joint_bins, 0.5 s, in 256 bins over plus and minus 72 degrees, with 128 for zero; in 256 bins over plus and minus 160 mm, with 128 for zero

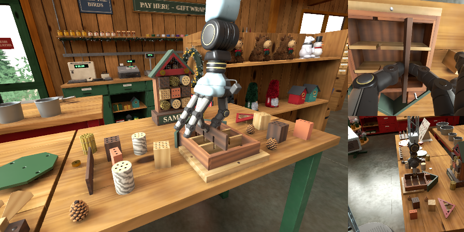R joints 10 66 7 114 12 -1 -85, 584 -6 108, 3 10 -99, 40 91 10, 1, tips 0 -14 175, 30 100 175, 0 11 178, -30 106 172. Torso joints 862. Base. Camera 317 434 325, 66 -67 -33, -72 -69 -5

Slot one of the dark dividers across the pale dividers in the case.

129 132 129 127 127 123 128 0 128 128 128 128 128 128 128 128 128 128 128 128 128 128 128 128
